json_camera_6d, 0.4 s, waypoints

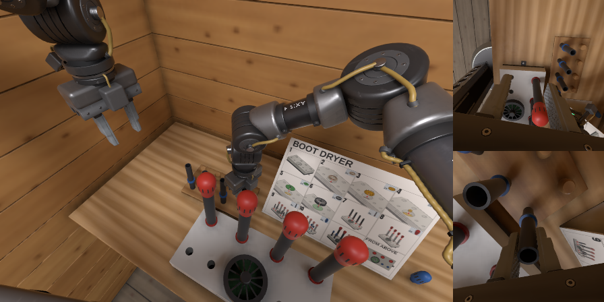R 51 139 649, 1 69 73, 78 -46 43, 21. L -214 -41 412, 0 68 73, 60 -58 55, 44. Base. Camera 696, 0 -69 -73
{"right": {"position": [0.051, 0.139, 0.649], "rotation": [-0.631, -0.561, 0.536, 0.776, -0.463, 0.428], "gripper": 0.021}, "left": {"position": [-0.214, -0.041, 0.412], "rotation": [-0.797, -0.441, 0.412, 0.604, -0.580, 0.546], "gripper": 0.044}, "base": [0.000, 0.000, 0.000]}

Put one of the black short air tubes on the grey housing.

{"right": {"position": [0.072, 0.106, 0.605], "rotation": [-0.637, -0.555, 0.535, 0.770, -0.473, 0.427], "gripper": 0.000}, "left": {"position": [-0.214, -0.040, 0.412], "rotation": [-0.797, -0.441, 0.412, 0.604, -0.581, 0.546], "gripper": 0.044}, "base": [0.000, 0.000, 0.000]}
